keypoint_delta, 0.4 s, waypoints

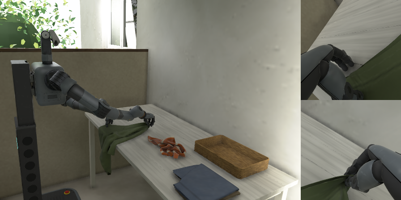R 18 697 1818, 13 93 34, 77 -31 55, 0, tips 15 38 124, 24 51 125, 6 53 125, -13 47 121. L -310 732 1868, 0 100 -1, -21 -1 -98, 59, tips 17 -9 124, 27 -85 125, 6 -85 124, -16 -85 121. Base. Camera 1548, 1 27 96, 100 -4 0

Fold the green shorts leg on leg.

R502500501494503497501500502t508539479i498475487m500487493r500500500 L500504500502499510498499490t500495500i499505500m500505500r500505500 B500500500
